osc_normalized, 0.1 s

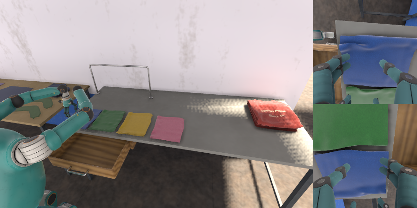R 612 -63 887, 0 0 -100, -100 -1 0, 69, tips 0 -44 146, 12 43 147, -12 42 146. L 611 75 886, 0 0 -100, 100 2 0, 69, tips 0 44 145, 12 -42 147, -12 -42 147. Base. Camera -281 -938 1683, 80 24 -55, 25 -97 -6

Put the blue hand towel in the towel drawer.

[0.000, 0.000, 0.000, 0.000, 0.000, 0.000, -0.11, 0.000, 0.000, 0.000, 0.000, 0.000, 0.000, 0.000, 0.000, 0.000, 0.000, 0.000, 0.000, 0.000, 0.000, 0.000, -0.10, 0.000, 0.000, 0.000, 0.000, 0.000, 0.000, 0.000, 0.000, 0.000, 0.086, 0.026, 0.000]
